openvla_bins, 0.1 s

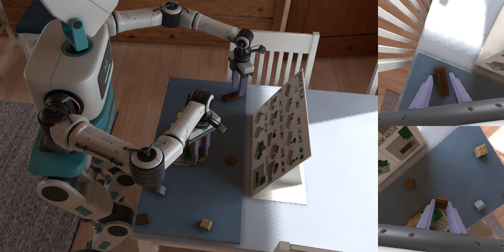R 37 100 1426, 0 68 73, -80 43 -41, 31. L 208 -156 1752, -1 68 73, 40 67 -62, 46. Base. Camera 1224, 1 -68 -73

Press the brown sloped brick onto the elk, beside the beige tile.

123 117 134 128 137 138 0 128 128 128 128 128 128 91 128 128 128
